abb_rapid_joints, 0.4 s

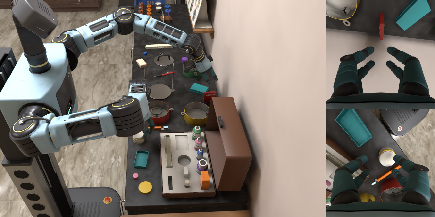R joints 103 2 -114 98 100 -67 -46, 365 57 79, 0 -2 -100, -74 67 -2, 53, tips 19 -35 131, 19 35 131, -19 35 131, -19 -35 131. L joints 105 37 -123 65 -88 49 128, 697 318 152, 50 7 -86, -13 99 0, 26, tips 19 21 131, 19 -21 131, -19 -21 131, -19 21 131. Torso joints 709. Base. Camera 421 -831 1013, 3 74 -68, 100 -4 0
T_ROB_R: MoveAbsJ [102.8,1.8,-113.8,98.2,100.0,-66.8,-46.4], vmax, fine, tool0;
T_ROB_R: g_MoveTo 53.3;
T_ROB_R: Set_thumb [18.6,-34.7,131.0];
T_ROB_R: Set_index [18.6,34.8,130.6];
T_ROB_R: Set_middle [-18.6,34.5,131.0];
T_ROB_R: Set_ring [-18.6,-34.6,130.7];
T_ROB_L: MoveAbsJ [104.8,37.3,-122.8,64.7,-87.6,48.7,128.1], vmax, fine, tool0;
T_ROB_L: g_MoveTo 26.3;
T_ROB_L: Set_thumb [18.7,21.4,131.3];
T_ROB_L: Set_index [18.6,-21.0,131.1];
T_ROB_L: Set_middle [-18.6,-21.2,131.0];
T_ROB_L: Set_ring [-18.6,21.3,131.1];
Set_torso [709.0];
Set_base [0.0,0.0,0.0];

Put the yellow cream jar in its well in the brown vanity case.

T_ROB_R: MoveAbsJ [101.4,-0.3,-113.9,98.2,98.9,-65.1,-41.8], vmax, fine, tool0;
T_ROB_R: g_MoveTo 54.1;
T_ROB_R: Set_thumb [18.6,-34.9,131.0];
T_ROB_R: Set_index [18.6,35.0,130.6];
T_ROB_R: Set_middle [-18.6,34.4,130.8];
T_ROB_R: Set_ring [-18.6,-34.4,130.6];
T_ROB_L: Set_thumb [18.7,21.1,130.8];
T_ROB_L: Set_index [18.6,-21.5,130.8];
T_ROB_L: Set_middle [-18.6,-21.2,130.6];
T_ROB_L: Set_ring [-18.6,21.3,130.7];
Set_base [0.0,0.2,0.0];
